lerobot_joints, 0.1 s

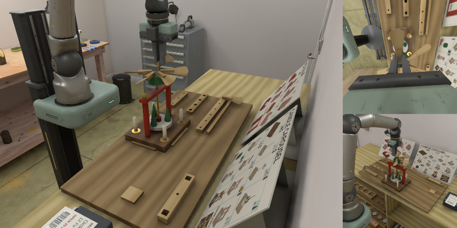R joints 16 9 17 101 0 72 -90, 482 3 1135, -1 5 -100, 100 1 -1, 10. Torso joints 518. Base. Camera 903 -687 1381, -42 77 -48, 88 48 -1
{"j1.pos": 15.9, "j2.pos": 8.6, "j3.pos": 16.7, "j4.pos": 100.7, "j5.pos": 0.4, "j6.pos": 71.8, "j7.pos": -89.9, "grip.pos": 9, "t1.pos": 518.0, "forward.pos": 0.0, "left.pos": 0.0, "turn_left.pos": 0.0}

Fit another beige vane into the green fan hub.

{"j1.pos": 16.1, "j2.pos": 9.0, "j3.pos": 16.6, "j4.pos": 101.0, "j5.pos": 1.0, "j6.pos": 71.2, "j7.pos": -90.4, "grip.pos": 0, "t1.pos": 518.0, "forward.pos": 0.0, "left.pos": 0.2, "turn_left.pos": 0.0}
